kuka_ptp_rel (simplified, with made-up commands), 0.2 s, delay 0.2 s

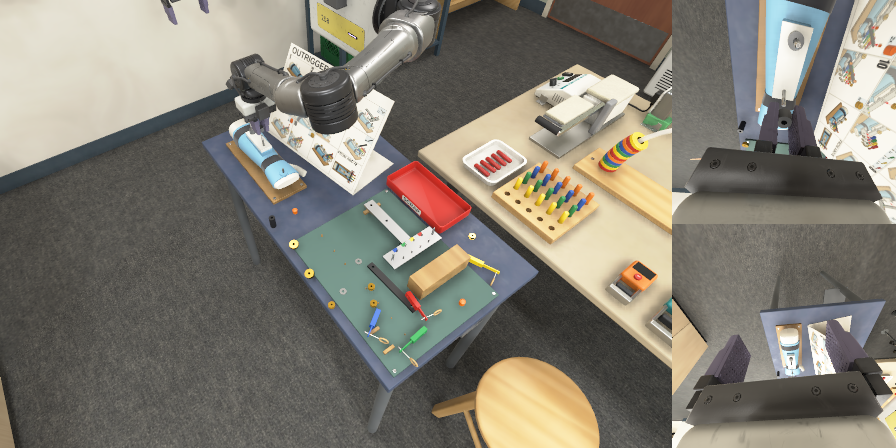R joints 132 74 -122 127 -76 91 -41, 380 -360 341, 0 0 -100, -100 -1 0, 94. L joints 91 21 -106 115 84 -75 1, 408 26 171, 0 0 -100, -100 7 0, 16. Torso joints 360. Base. Camera 817 871 927, -38 -46 -80, -77 64 -1

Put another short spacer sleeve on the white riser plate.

L: PTP_REL {A1 -1.09, A2 -0.20, A3 -0.62, A4 -0.55, A5 -1.24, A6 0.55, A7 0.01}
L: GRIP(0.0)
